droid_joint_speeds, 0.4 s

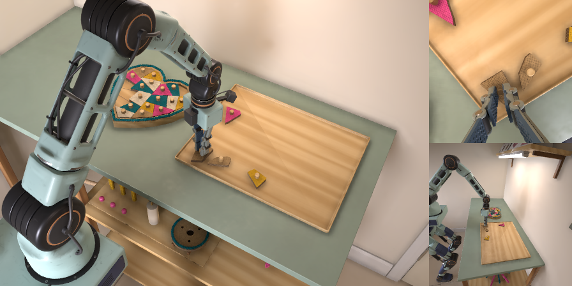R joints 7 35 1 107 -1 38 15, 505 -49 38, 0 0 -100, -34 -94 0, 12. Torso joints 323. Base. Camera -189 -450 974, 58 30 -75, 50 -87 4

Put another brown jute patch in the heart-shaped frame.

[0.00, -0.05, 0.00, -0.01, 0.00, 0.06, 0.00, 1.00, 0.000, 0.000, 0.000, 0.000]
